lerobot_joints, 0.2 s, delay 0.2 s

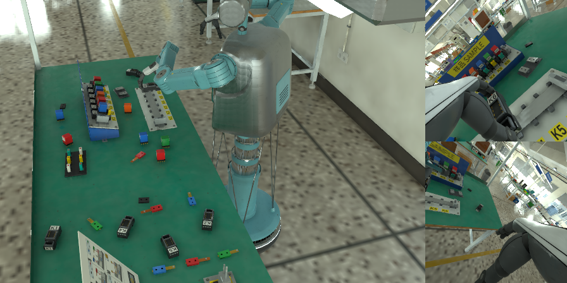R joints 41 102 -27 130 80 -60 40, 407 -390 1076, 0 0 -100, 100 0 0, 96, tips 15 -12 123, 21 106 124, 4 106 125. L joints 70 -5 -71 69 20 -109 102, 550 4 908, 0 0 -100, -71 -70 0, 82, tips 17 1 124, 21 -95 125, 4 -96 125. Torso joints 310. Base. Camera -584 1630 1993, 35 -73 -59, -89 -45 3
{"right_j1.pos": 41.4, "right_j2.pos": 102.4, "right_j3.pos": -26.6, "right_j4.pos": 130.4, "right_j5.pos": 80.1, "right_j6.pos": -59.8, "right_j7.pos": 40.4, "right_grip.pos": 100, "right_thumb_x.pos": 15.0, "right_thumb_y.pos": -12.0, "right_thumb_z.pos": 123.1, "right_index_x.pos": 21.2, "right_index_y.pos": 105.7, "right_index_z.pos": 124.2, "right_middle_x.pos": 4.1, "right_middle_y.pos": 106.3, "right_middle_z.pos": 125.3, "left_j1.pos": 69.6, "left_j2.pos": -4.7, "left_j3.pos": -70.9, "left_j4.pos": 69.3, "left_j5.pos": 20.2, "left_j6.pos": -109.1, "left_j7.pos": 102.4, "left_grip.pos": 85, "left_thumb_x.pos": 16.6, "left_thumb_y.pos": 1.4, "left_thumb_z.pos": 124.4, "left_index_x.pos": 21.0, "left_index_y.pos": -95.2, "left_index_z.pos": 125.4, "left_middle_x.pos": 3.8, "left_middle_y.pos": -95.6, "left_middle_z.pos": 125.3, "t1.pos": 309.9, "forward.pos": 0.0, "left.pos": 0.0, "turn_left.pos": 0.0}

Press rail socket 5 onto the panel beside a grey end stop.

{"right_j1.pos": 41.6, "right_j2.pos": 102.8, "right_j3.pos": -26.8, "right_j4.pos": 130.8, "right_j5.pos": 80.2, "right_j6.pos": -59.6, "right_j7.pos": 40.7, "right_grip.pos": 100, "right_thumb_x.pos": 15.0, "right_thumb_y.pos": -12.0, "right_thumb_z.pos": 123.1, "right_index_x.pos": 21.2, "right_index_y.pos": 105.6, "right_index_z.pos": 124.3, "right_middle_x.pos": 4.0, "right_middle_y.pos": 106.3, "right_middle_z.pos": 125.3, "left_j1.pos": 69.5, "left_j2.pos": -4.5, "left_j3.pos": -70.8, "left_j4.pos": 70.0, "left_j5.pos": 20.2, "left_j6.pos": -109.4, "left_j7.pos": 102.5, "left_grip.pos": 70, "left_thumb_x.pos": 16.6, "left_thumb_y.pos": -23.6, "left_thumb_z.pos": 124.4, "left_index_x.pos": 20.7, "left_index_y.pos": -78.3, "left_index_z.pos": 126.4, "left_middle_x.pos": 3.8, "left_middle_y.pos": -86.0, "left_middle_z.pos": 125.2, "t1.pos": 310.0, "forward.pos": 66.8, "left.pos": -65.3, "turn_left.pos": 0.1}
